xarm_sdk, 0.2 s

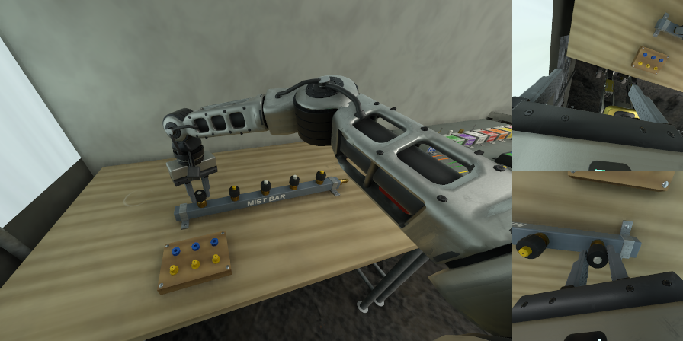R 523 -4 78, 0 0 -100, -27 96 0, 30. L 380 299 373, 0 0 -100, 0 -100 0, 110. Base. Head -20 34. Camera 123 -30 417, 77 -28 -57, -34 -94 0
right.set_servo_cartesian([522.7, -4.4, 78.0, 179.8, 0.0, -164.2])
right.set_gripper_position(234)
left.set_servo_cartesian([379.9, 299.4, 373.4, 180.0, -0.1, 0.1])
left.set_gripper_position(850)
base.move(0.0, 0.0, 0.0)
head.move(-20.1, 34.5)

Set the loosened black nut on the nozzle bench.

right.set_servo_cartesian([522.7, -4.3, 78.9, 179.8, 0.0, -135.7])
right.set_gripper_position(158)
left.set_servo_cartesian([379.8, 299.5, 373.4, 180.0, -0.1, 0.1])
